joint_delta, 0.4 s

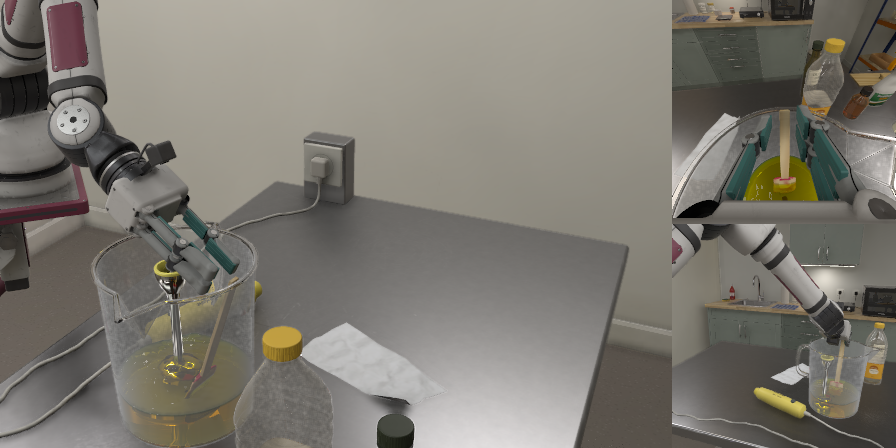R joints 68 39 -19 97 120 33 52, 425 -717 1119, 48 -73 -49, -83 -55 1, 31. Torso joints 477. Camera 256 -1548 1569, 33 84 -43, 93 -36 1

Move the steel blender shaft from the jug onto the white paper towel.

R432452430470059432982509 T499
